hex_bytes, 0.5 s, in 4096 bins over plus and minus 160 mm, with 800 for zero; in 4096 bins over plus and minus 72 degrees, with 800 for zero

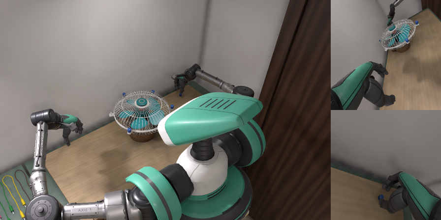R 125 1091 1407, -1 100 0, -39 0 92, 28, tips 15 25 124, 24 68 125, 7 68 126, -10 40 66, -21 39 59. L -343 924 854, 0 100 0, -34 0 -94, 60, tips 15 -9 125, 24 -84 126, 7 -84 125, -10 -40 66, -21 -40 59. Base. Camera 1159, 2 67 75, 100 -4 0

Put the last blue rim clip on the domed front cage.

79581C87C800812857B598008008008008008008008008008008008008008008008008008008008008005FB800800800800800800800800800800800800800800800800800800
